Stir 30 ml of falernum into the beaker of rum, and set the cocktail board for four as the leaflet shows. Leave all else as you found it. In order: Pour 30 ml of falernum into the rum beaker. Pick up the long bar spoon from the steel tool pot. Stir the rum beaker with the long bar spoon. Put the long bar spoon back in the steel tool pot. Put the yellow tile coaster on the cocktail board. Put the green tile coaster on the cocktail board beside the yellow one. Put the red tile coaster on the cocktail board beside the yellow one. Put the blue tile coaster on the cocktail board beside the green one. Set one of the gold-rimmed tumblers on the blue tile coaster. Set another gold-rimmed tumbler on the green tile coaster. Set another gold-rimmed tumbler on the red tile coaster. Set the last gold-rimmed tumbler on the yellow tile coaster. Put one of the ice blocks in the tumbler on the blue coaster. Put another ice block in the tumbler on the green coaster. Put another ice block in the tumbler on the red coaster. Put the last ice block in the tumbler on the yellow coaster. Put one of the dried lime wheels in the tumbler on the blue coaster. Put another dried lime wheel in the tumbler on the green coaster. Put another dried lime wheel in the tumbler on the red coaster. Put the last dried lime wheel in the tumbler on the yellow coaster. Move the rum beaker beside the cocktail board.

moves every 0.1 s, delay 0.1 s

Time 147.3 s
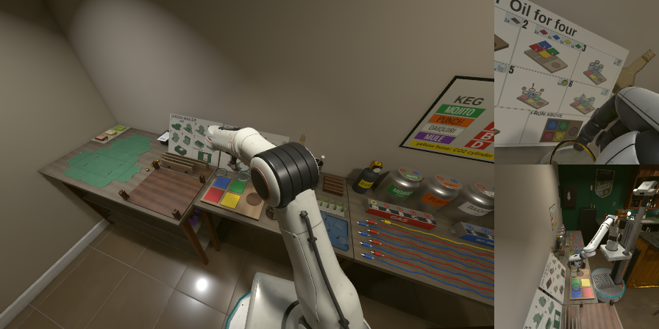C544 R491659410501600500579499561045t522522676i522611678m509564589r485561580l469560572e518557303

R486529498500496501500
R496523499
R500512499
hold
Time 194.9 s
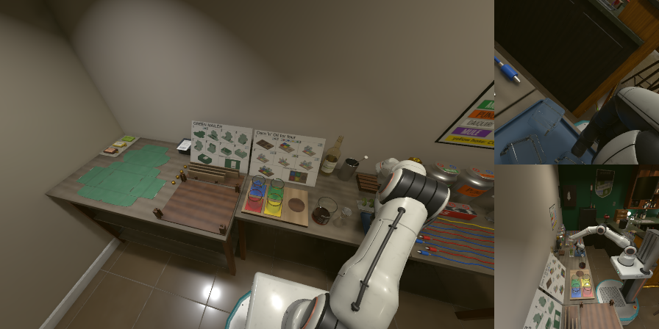C544 R660695347500600500496500400024t522535677i522599678m509562605r486557594l469556585e597581310

Rt500504500i500495500
Rt500499500i500498500
Rt500504499i500495499m500500499r500500499l501500499
Rt501509498i501491498m500500496r500500496l501500496
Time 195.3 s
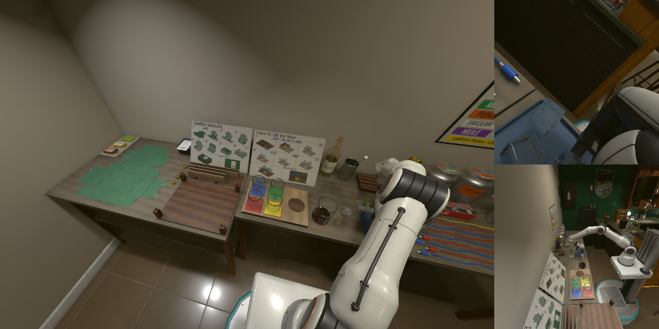C544 R660695347500600500496500400021t522537677i522596679m509562605r486557594l469556585e597581310

Rt501513497i501488497m500500495
Rm500500495r500500496l501501496
R499494499t501513497i501488497m500500495r500500496l501501496
R499485499m500500496r500501496
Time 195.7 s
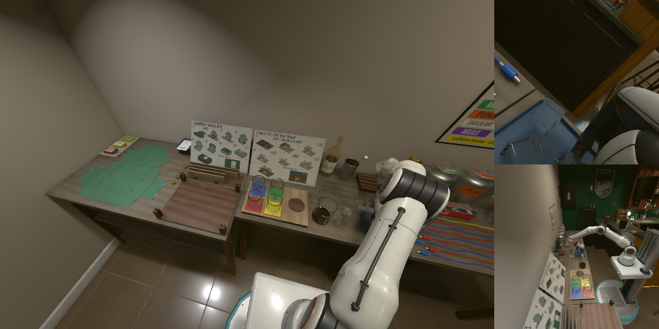C544 R660694347500600500496500400019t522538676i522594678m509562600r486557589l470556580e597581310

R496473502500499499500m500500496r500501496l500501497
R491461506500497499500m500500496r500501496l500501497
R479458514499495500500
R465462523499492500500m500500496r500501496l500501497
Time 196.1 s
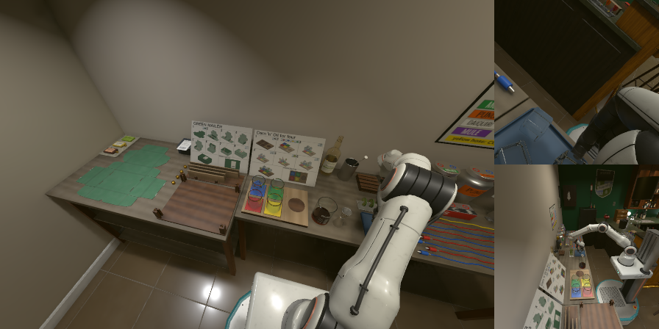C544 R657682349501600501499501400019t522538676i522594678m509562594r486557584l470558576e594575308

R454469531499489500500m500501496l500501497
R450473533499488500500
R450477533499488500500t500513497m500502498r499502498l500501498
R448479532500487501500
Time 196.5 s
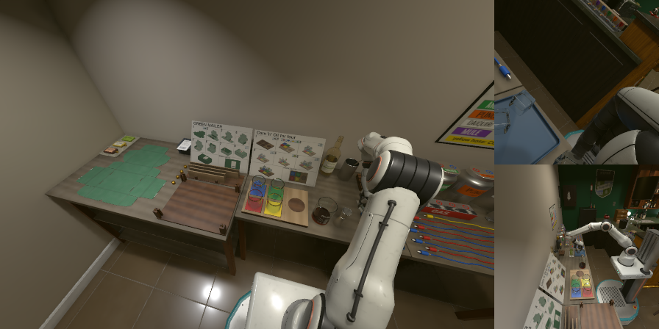C544 R638669362501600500515500401019t522538676i521594678m509563590r486558581l469559573e582567310

R447480531500487501500
R446480530501486501500r500502499
R445482528501486500500
R444484525500486501500
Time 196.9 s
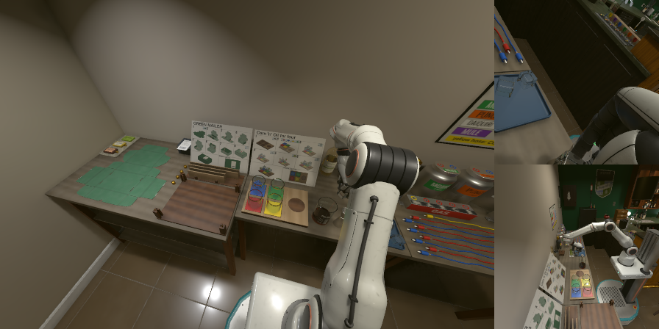C544 R615660375501600500535500406019t521539676i521594678m509564589r486560579l469560572e569562312

R443486522500486501500
R441487521501485501500
R441489518501485501500
R440490517500485502500
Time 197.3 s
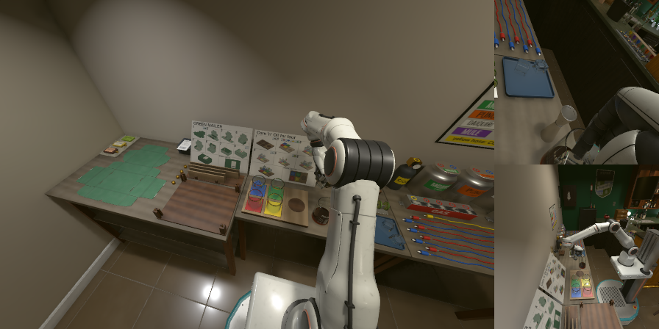C544 R592655384501600500553500415019t521539676i521594678m509564589r486561579l469560572e556559312

R440490517500485502500
R440491516501484501500
R440494515502483501500
R439497515502482501500
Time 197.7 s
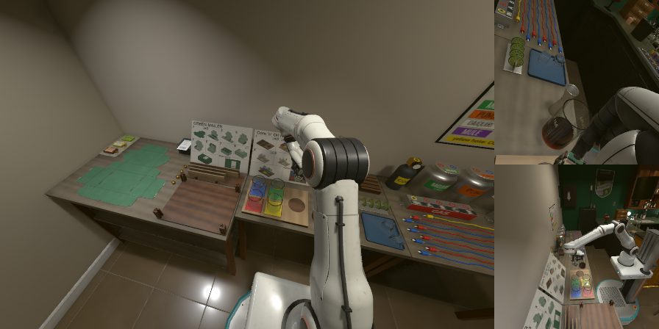C544 R563651392500600501574500432019t521539676i521594678m509564589r486561579l469560572e544558312

R447507513500483500500
R463521509499486500500
R480527505499491500500
R494522501500496501500
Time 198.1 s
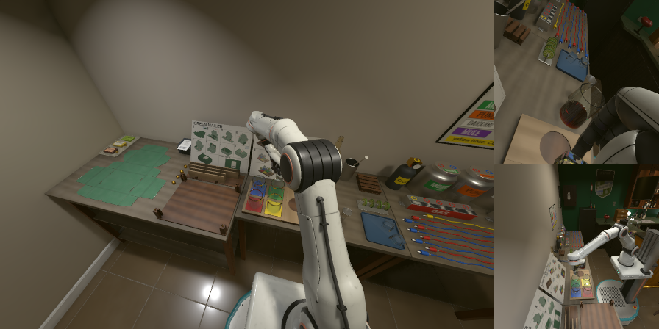C544 R542657397501600499587499451020t521539676i521594678m509564589r486561579l469560572e533561313

R501513499
R502504499
hold
hold
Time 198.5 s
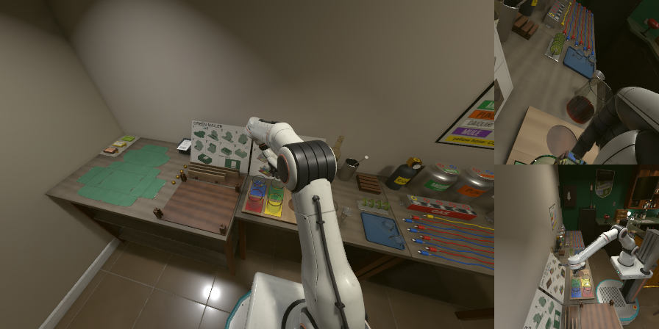C544 R541662398500600499588499453019t521539676i521594678m509564589r486561579l469560572e532563314

hold
hold
hold
R503499498
